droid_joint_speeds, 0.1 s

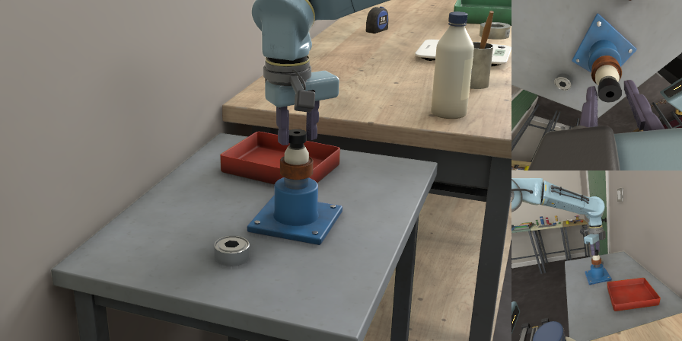R joints -24 38 -6 71 -21 84 36, 620 212 151, 0 -1 -100, -67 -74 0, 36. Torso joints 458. Camera 262 1191 555, 35 -84 -41, -92 -38 -1

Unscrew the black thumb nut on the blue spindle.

[-0.22, 0.08, -0.52, -0.09, 0.30, 0.16, 1.76, 0.50, 0.000]
